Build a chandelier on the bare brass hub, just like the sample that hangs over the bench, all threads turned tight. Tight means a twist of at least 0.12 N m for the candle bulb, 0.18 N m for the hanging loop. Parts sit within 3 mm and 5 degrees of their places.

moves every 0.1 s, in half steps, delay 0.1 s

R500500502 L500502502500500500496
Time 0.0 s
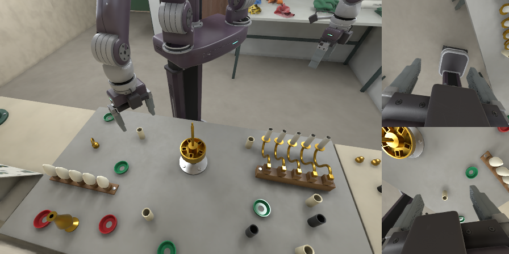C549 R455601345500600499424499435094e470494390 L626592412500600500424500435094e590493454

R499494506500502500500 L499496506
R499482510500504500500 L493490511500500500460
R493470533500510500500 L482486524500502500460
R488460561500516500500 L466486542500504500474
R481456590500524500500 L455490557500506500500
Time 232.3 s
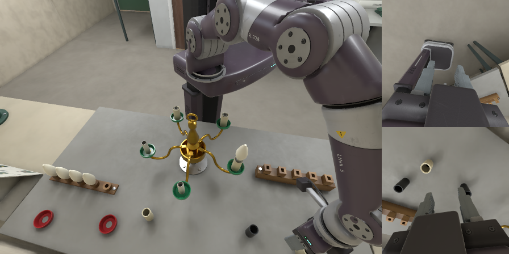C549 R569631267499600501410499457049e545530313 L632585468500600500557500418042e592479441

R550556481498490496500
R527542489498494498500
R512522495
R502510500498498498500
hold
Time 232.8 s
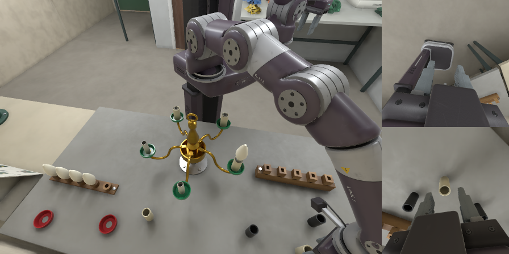C549 R581643262499600501414500449049e551550311 L632585468500600500557500418042e592479441

R498502500
R500502500
R500512502
R499526506
R499546506
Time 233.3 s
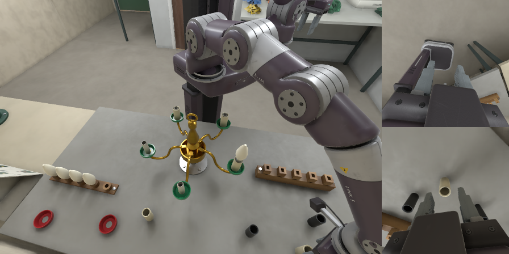C549 R581644262500600500414500449049e551550311 L632585468500600500557500418042e592479441

R498556504
R498552504
R498538502
R498520502
hold
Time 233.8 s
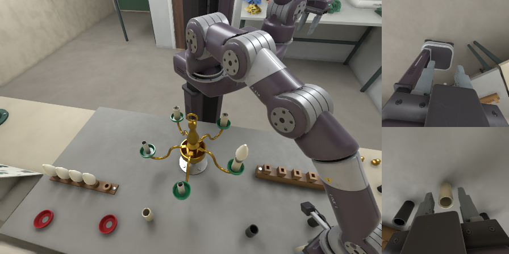C549 R581655263500600501414500449049e551561312 L632585468500600500557500418042e592479441

hold
hold
R500502500500500500460
R500502500500500500460
R500502500500500500463
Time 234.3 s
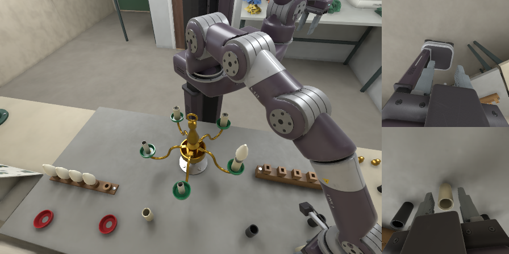C549 R581656263500600500414500449049e551562312 L632585469500600500557500418042e592479441

hold
R498494502
R496480502500502500500
R480458506500506500500
R455438516500512500500
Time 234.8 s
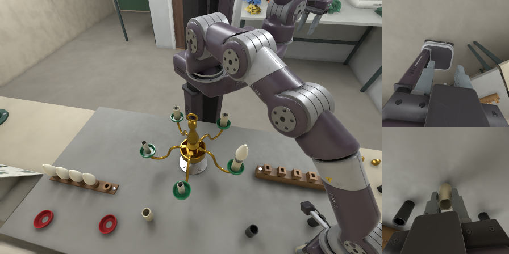C549 R581653263500600500414500449026e551559311 L632585468500600500557500418042e592479441

R428426527500518500500
R407424535502522500500
R393428541504526500500
R388432543504528502500
R386438543504530502500
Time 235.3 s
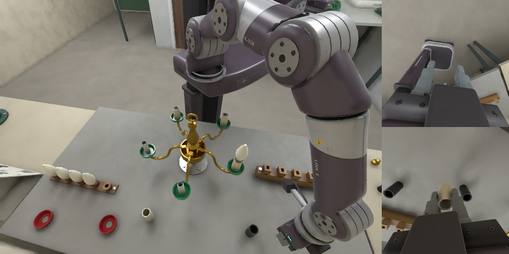C549 R560635270501600500406501466026e541530312 L632585469500600500557500418042e592479441

R386442543504532502500
R384444544504534502500
R382446544504534504500
R382448546504532504500
R382450546502532502500
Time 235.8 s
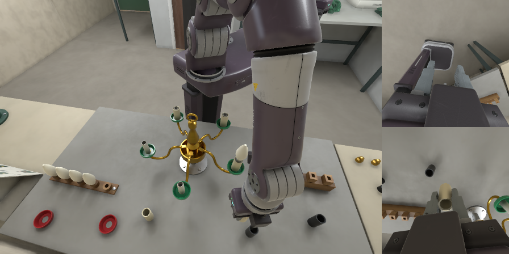C549 R530620281501600502400501494026e523509319 L632585468500600500557500418042e592479441

R380452544502530502500
R380456544504528502500
R384464544504526504500
R393474541502522504500
R415486533502516502500
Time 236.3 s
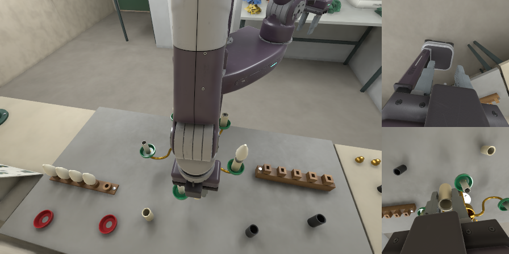C549 R499609292502600502402501519026e505497329 L632585469500600500557500418042e592479441

R442502522502510502500
R469510511
hold
hold
hold
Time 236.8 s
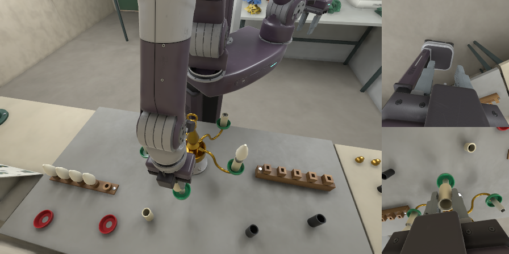C549 R489608295501600503403500525026e498495332 L632585469500600500557500418042e592479441

hold
R501506508
R504512516502502498500e498496496 Le498500498
R506518520
R506522518
R503520512
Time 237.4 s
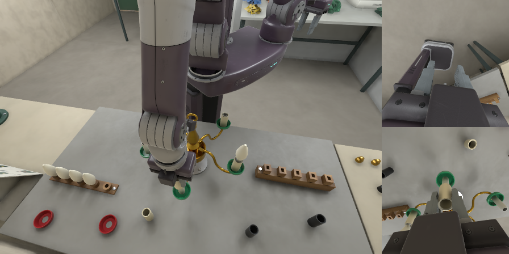C549 R489610298502600504403501526026e498495331 L632585469500600500557500418042e592479441

R503514506
R502512502
R500510500
R500510500
R500508500
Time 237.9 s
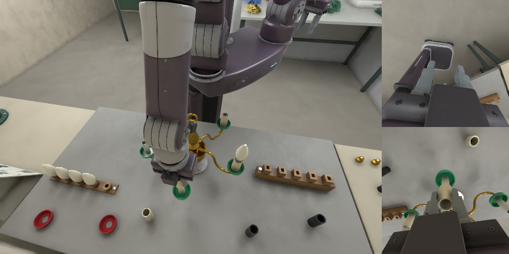C549 R490614299502600504403501526026e497497330 L632585469500600500557500418042e592479441

hold
hold
hold
R500512502
R502524502
R502538502
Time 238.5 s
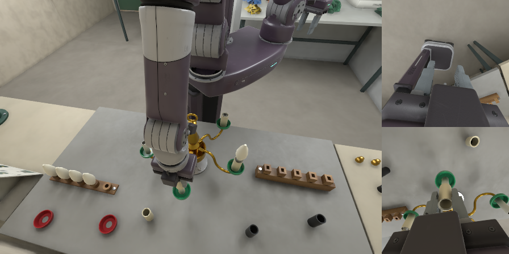C549 R490615299502600504403501526026e497498329 L632585469500600500557500418042e592479441

R502546502
R500546502
R500542502
R502530502
R502520502
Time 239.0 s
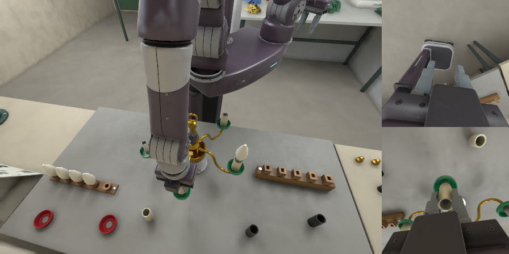C549 R490625299502600504403500526026e495506323 L632585468500600500557500418042e592479441

hold
R500504502
hold
hold
R500502502500500500516
hold
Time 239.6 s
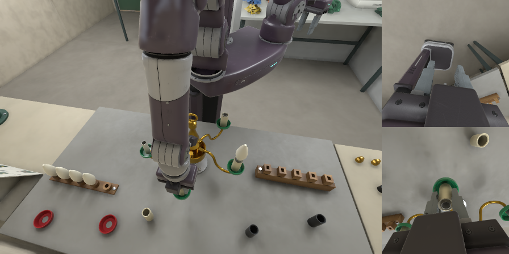C549 R490628300502600504403500526026e495508322 L632585469500600500557500418042e592479441

hold
hold
R500494500
R500480498
R497464492
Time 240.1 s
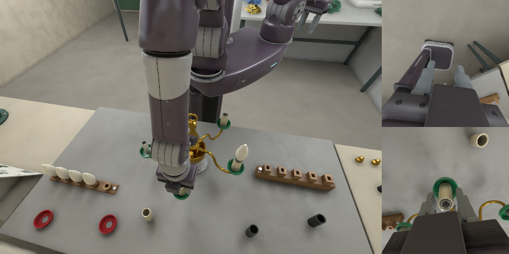C549 R490627300502600504403500526042e495507322 L632585468500600500557500418042e592479441

R490450481500502500500
R470464461500508500506
R441500433498516502500
R419544432496520502506
R407574453496522502500
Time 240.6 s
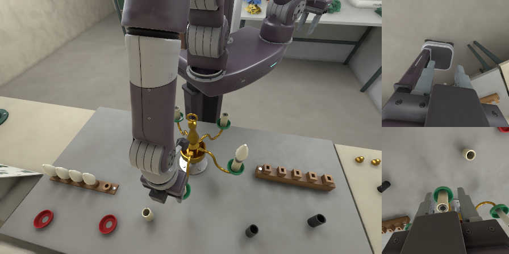C549 R481621289501600503406500533050e493505323 L632585469500600500557500418042e592479441

R410586483496522502500
R422586504494518503500
R443572512494512503500
R465552511496506504500
R482532506498504504500
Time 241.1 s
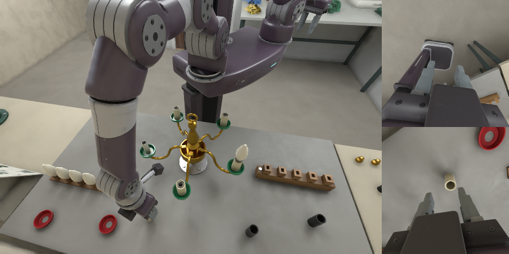C549 R462641286501600500412501547050e478523317 L631585469500600500557500418042e592479441

hold
hold
hold
hold
hold
R500512504
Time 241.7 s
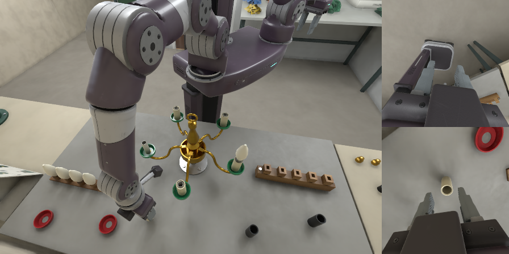C549 R460643287500600500412500548050e477527317 L631585468500600500557500418042e592479441

R499528506
R499546506
R499556506
R500550504
R500536502
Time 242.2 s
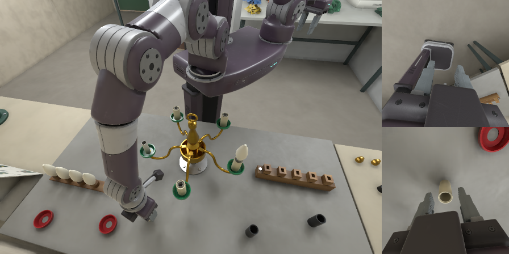C549 R460651288500600500412500548050e475533316 L631585469500600500557500418042e592479441

R502520502
hold
hold
hold
R500500500500500500460
R500500500500500500460
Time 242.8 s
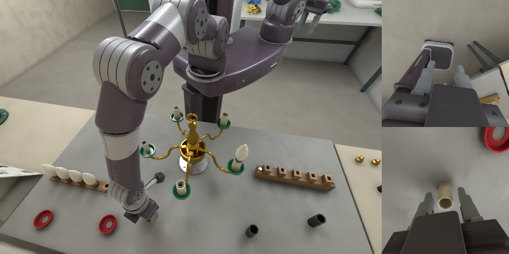C549 R460656288500600500412500548050e475538315 L631585469500600500557500418042e592479441

R502502500500500500460
R502502502
R502494502
R500480504
R497456514500504500500
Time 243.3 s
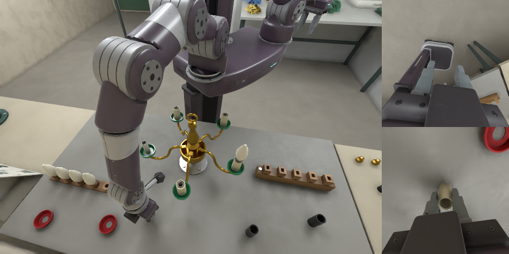C549 R460656288500600500412500548027e475537315 L631585468500600500557500418042e592479441

R495432535500510498500
R494414557500516498500
R491404573502522498500
R490402585502526498500
R489402594504528496500
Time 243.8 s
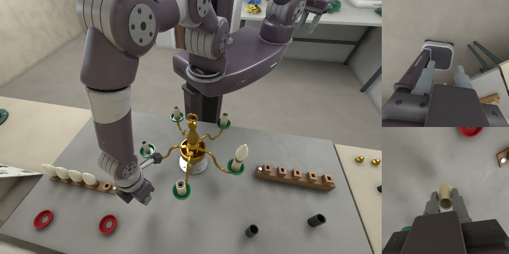C549 R458638298500600499418501557027e474519324 L631585468500600500557500418042e592479441

R488408598504528496500
R486414600504526498500
R488424600504524498500
R489434596504520498500
R492456579504516498500
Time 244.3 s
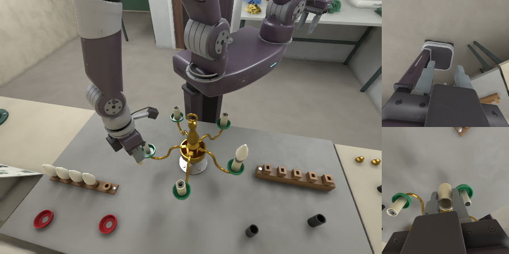C549 R455614323503600499433503574027e475496345 L631585469500600500557500418042e592479441

R495482555504510500500
R497498528
R497502510
hold
hold
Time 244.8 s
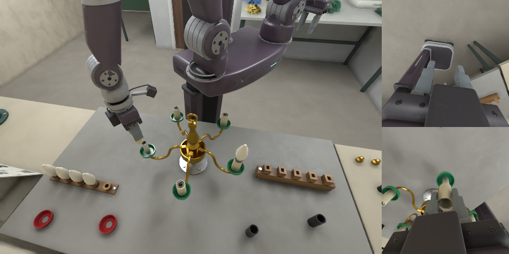C549 R453608336503600500439502579027e477491354 L631585469500600500557500418042e592479441

R502502500
hold
hold
R504504500
hold
hold
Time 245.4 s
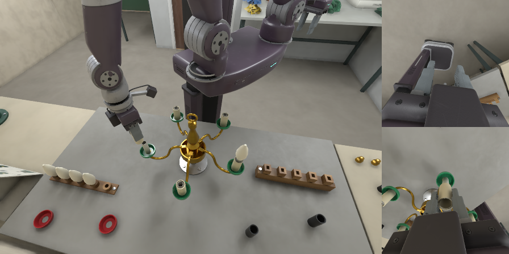C549 R453609336503600501439501579027e477491354 L631585469500600500557500418042e592479441

hold
R504506502500500498500
R509512505
R511520507500500498500
R509522507
R507520505
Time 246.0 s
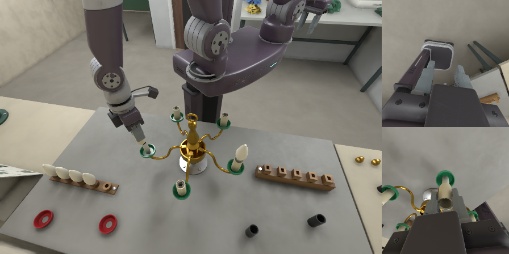C549 R454610336504600500439502579027e476492354 L631585469500600500557500418042e592479441

R504514502
R502512500
R502510500
R502510500
R502508500
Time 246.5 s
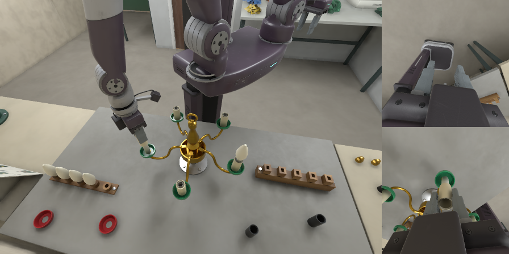C549 R455614337505600501439502579027e474494353 L631585469500600500557500418042e592479441

hold
hold
hold
R502512500
R502524500
R502538500
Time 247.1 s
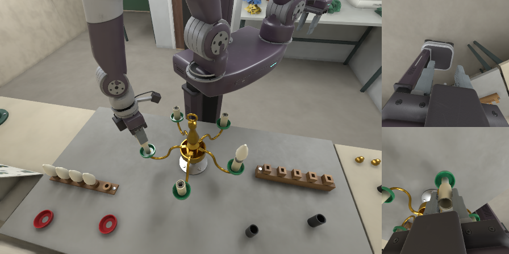C549 R455616337505600501439502579027e473495352 L632585469500600500557500418042e592479441

R502546500
R502546498500500500500
R502542498
R502532500
R502520500
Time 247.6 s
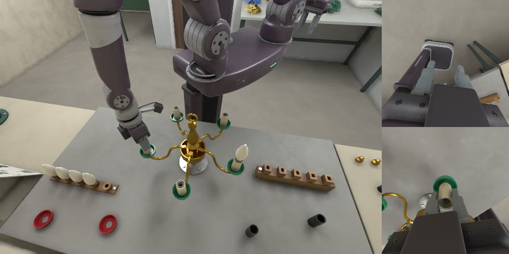C549 R455626337505600501439502579027e467503348 L631585469500600500557500418042e592479441

R502510500
hold
hold
R502502500500500500515
hold
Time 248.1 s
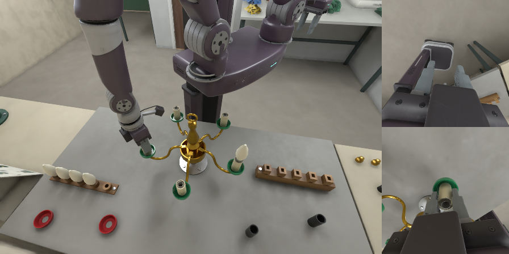C549 R456629337505600501439502579027e466505347 L631585469500600500557500418042e592479441

hold
hold
R500500500
R500488500
R498472498
R487452495500504500500
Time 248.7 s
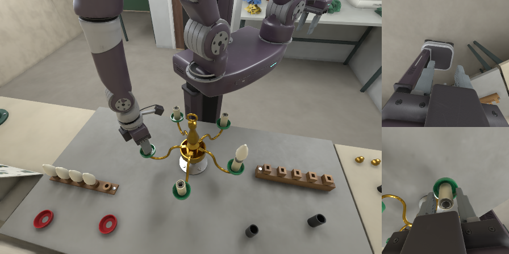C549 R455627337505600501439502579042e467504347 L631585469500600500557500418042e592479441

R469446489500508500505
R431468475502514502500
R398500460502522502506
R379524452502526502500
R375534450500528504500
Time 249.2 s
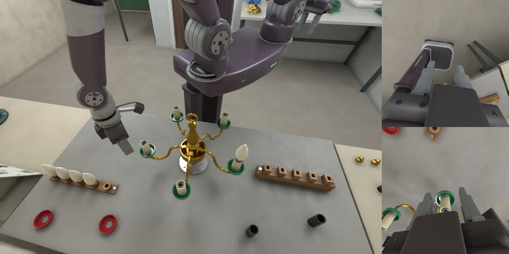C549 R439619331504600501450502586053e466501349 L632585469500600500557500418042e592479441

R375538450501526506500
R379538452499524506500
R389540457499522506500
R404542463499518506500
R435540474499512506500
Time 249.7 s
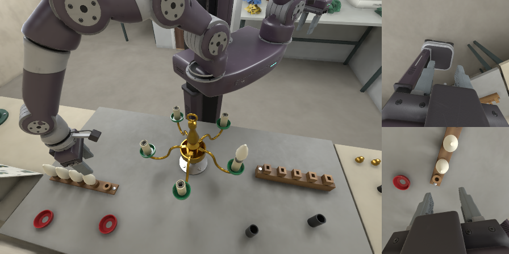C549 R409628319502600501469500595053e450521344 L631585469500600500557500418042e592479441

R464532485
R487518495
R498508498
hold
hold
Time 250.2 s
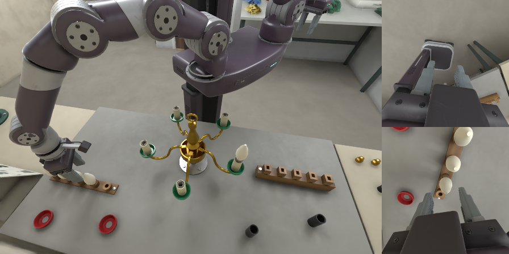C549 R401634316500600500473500596053e446531342 L631585469500600500557500418042e592479442

R502512502
R504528504
R506546503
R506558501
R504564500
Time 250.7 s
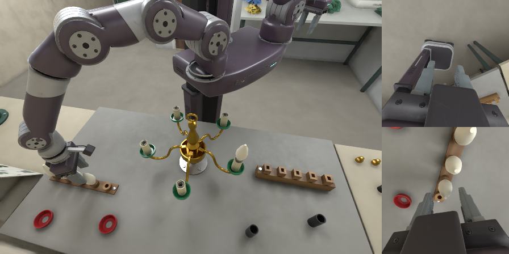C549 R402639316500600500473500596053e445535342 L631585469500600500557500418042e592479441

R502564500
R502552500
R502538500
R502520500
hold
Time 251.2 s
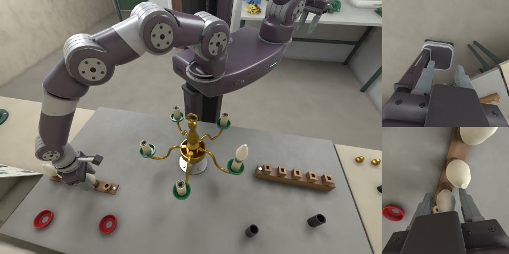C549 R402653316500600500473500596053e443547341 L631585469500600500557500418042e592479441

hold
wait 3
R502498500
hold
hold
hold
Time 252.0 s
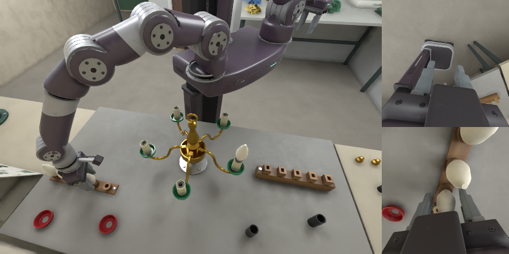C549 R402653316500600500473500596053e443547341 L631585469500600500557500418042e592479441

R502502500500502500460
R502502500500502500460
R502500500500500500460
R502500500500498500490
R502492500500500500490
R502480500500500500490
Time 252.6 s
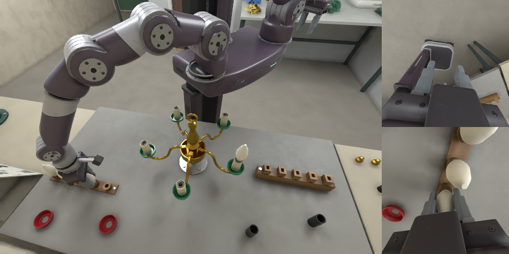C549 R402653316500600500473500596033e443547341 L631585469500600500557500418042e592479441

R510458499500492500500
R526434495500476500500
R555422489502454500500
R585420482502432498500
R608428477502414498500
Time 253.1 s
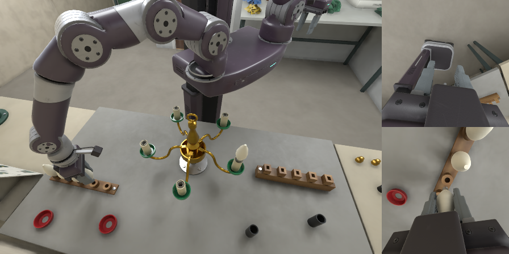C549 R407641315499600500457500590033e447533340 L631585469500600500557500418042e592479442

R618436476502404496500
R618442476504398496500
R616448476502396496500
R616452478502394496500
R616454478502394496500
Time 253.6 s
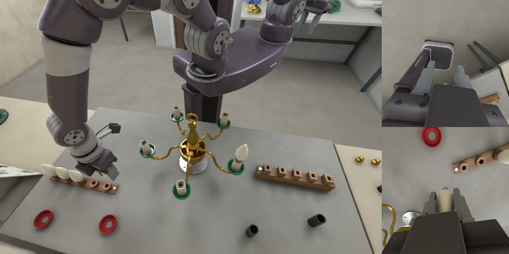C549 R436624309499600501404499528033e465511336 L631585469500600500557500418042e592479441

R616454476501394494500
R618456476501394494500
R622458476501396494500
R626460476502400496500
R624464476502410496500
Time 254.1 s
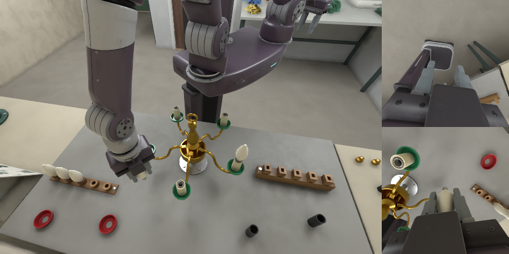C549 R466612303500600502421501439033e485498335 L631585469500600500557500418042e592479441

R614474477501424494500
R591488481501442494500
R559504488502464496500
R532510495500482498500
R512508499500492498500
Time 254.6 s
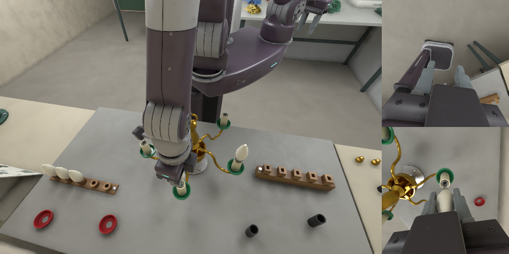C549 R490606299500600503467503406033e500493334 L632585469500600500557500418042e592479441

R504504500
R500502500
hold
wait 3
R500504502
hold
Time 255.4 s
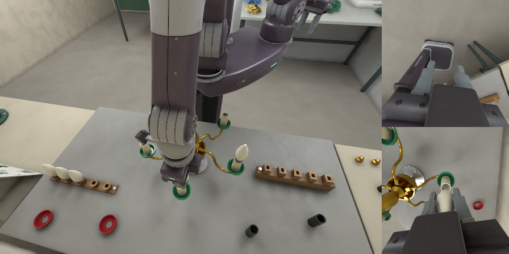C549 R493608298501600504472504404033e500494333 L632585469500600500557500418042e592479441

hold
R500500500
R500502500
R494506503
R490512505498500502500
R488516505
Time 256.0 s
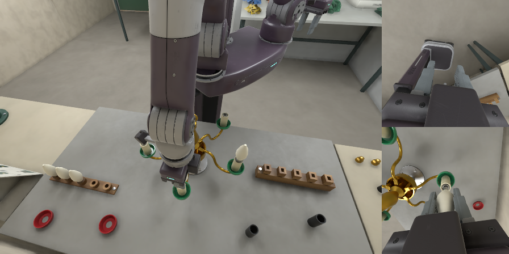C549 R492608298501600504473504404033e500494333 L632585469500600500557500418042e592479441

R490520505
R492518505
R496514502
R500512500
R502510502
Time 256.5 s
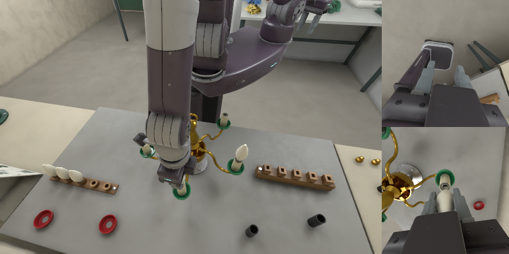C549 R490612299500600503472503404033e498496332 L632585469500600500557500418042e592479441

R502510502
R500508502
hold
hold
hold
R502506500500500500505
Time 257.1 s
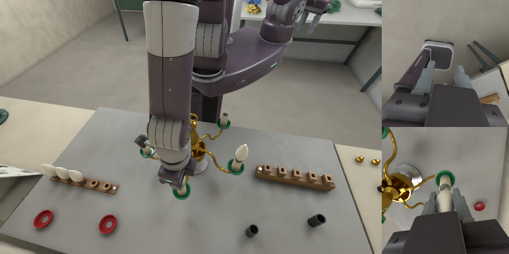C549 R490614299500600503472503404033e498497331 L632585469500600500557500418042e592479441

R502508500
R502510502
R500510502500504500500
R500508502500526502500
R500504500500556502500
